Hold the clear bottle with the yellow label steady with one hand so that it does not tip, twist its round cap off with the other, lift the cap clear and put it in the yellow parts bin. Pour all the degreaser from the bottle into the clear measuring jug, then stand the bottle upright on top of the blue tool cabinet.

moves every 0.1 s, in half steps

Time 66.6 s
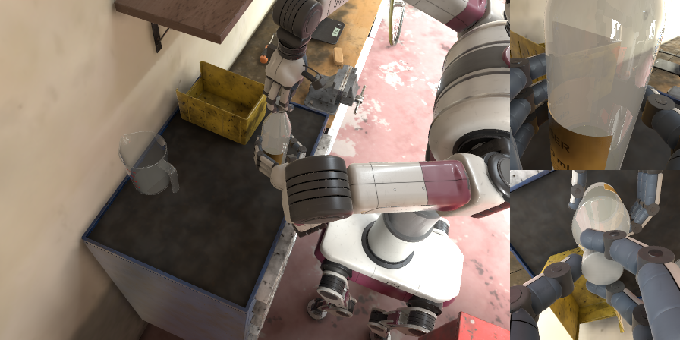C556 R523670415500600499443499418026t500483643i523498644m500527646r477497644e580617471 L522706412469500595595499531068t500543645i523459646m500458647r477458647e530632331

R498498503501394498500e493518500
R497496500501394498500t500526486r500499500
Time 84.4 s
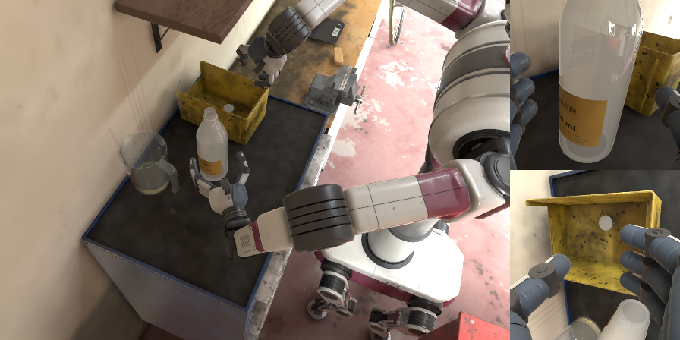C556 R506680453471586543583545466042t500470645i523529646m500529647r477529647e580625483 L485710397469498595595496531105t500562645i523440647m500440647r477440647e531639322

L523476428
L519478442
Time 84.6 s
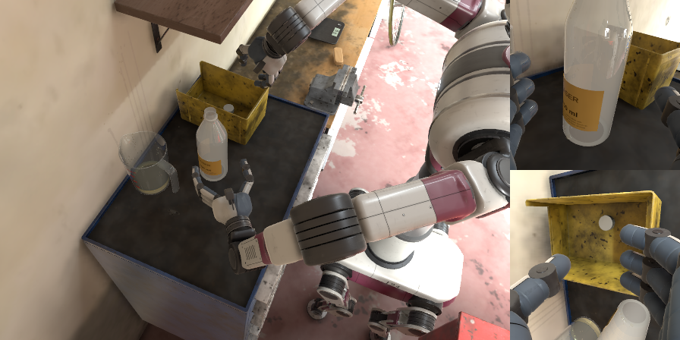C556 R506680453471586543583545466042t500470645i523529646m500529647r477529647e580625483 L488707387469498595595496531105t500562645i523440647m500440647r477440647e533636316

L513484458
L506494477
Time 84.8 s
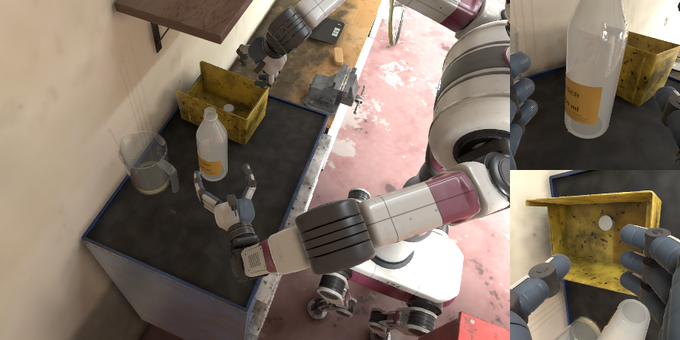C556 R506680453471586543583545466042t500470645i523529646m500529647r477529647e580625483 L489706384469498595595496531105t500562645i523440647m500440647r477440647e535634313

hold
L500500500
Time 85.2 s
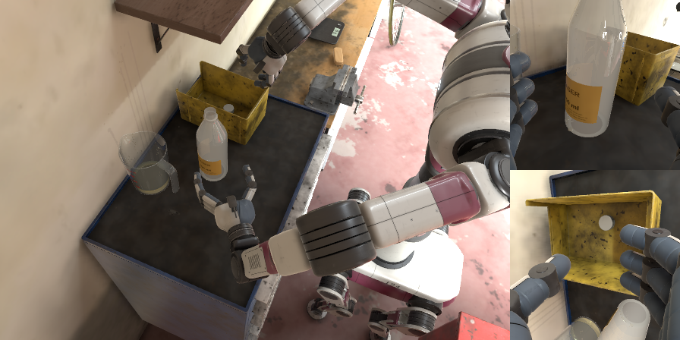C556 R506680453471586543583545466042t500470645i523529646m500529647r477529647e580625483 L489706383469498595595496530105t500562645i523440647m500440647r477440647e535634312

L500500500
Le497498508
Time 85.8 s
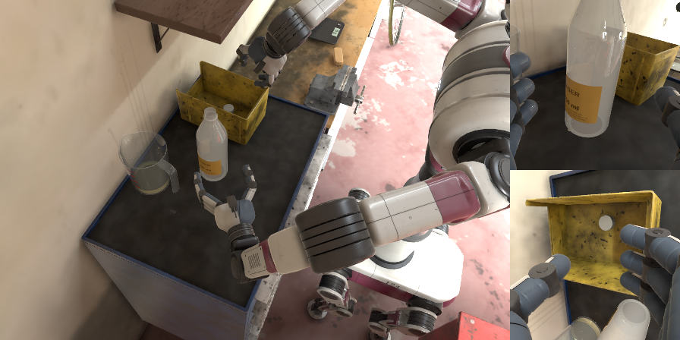C556 R506680453471586543583545466042t500470645i523529646m500529647r477529647e580625483 L489706383469498595595496530105t500562645i523440647m500440647r477440647e535634313

hold
hold
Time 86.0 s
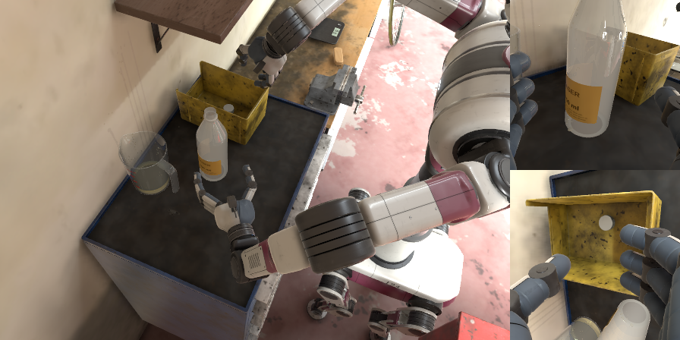C556 R506680453471586543583545466042t500470645i523529646m500529647r477529647e580625483 L489706383469498595595496530105t500562645i523440647m500440647r477440647e535634313

hold
hold
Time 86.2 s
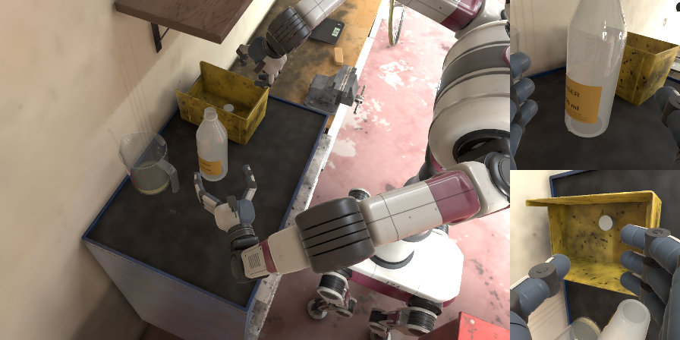C556 R506680453471586543583545466042t500470645i523529646m500529647r477529647e580625483 L489706383469498595595496530105t500562645i523440647m500440647r477440647e535634313

hold
hold
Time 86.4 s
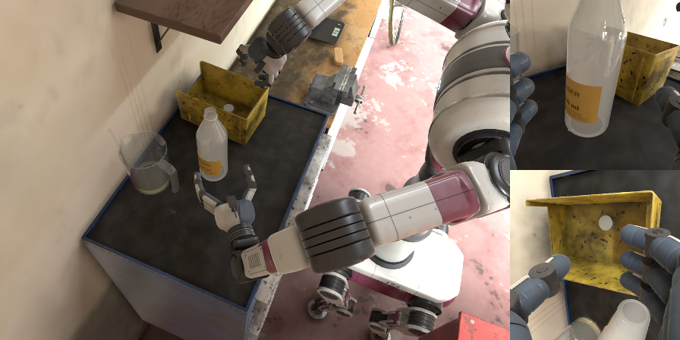C556 R506680453471586543583545466042t500470645i523529646m500529647r477529647e580625483 L489706383469498595595496530105t500562645i523440647m500440647r477440647e535634313

done
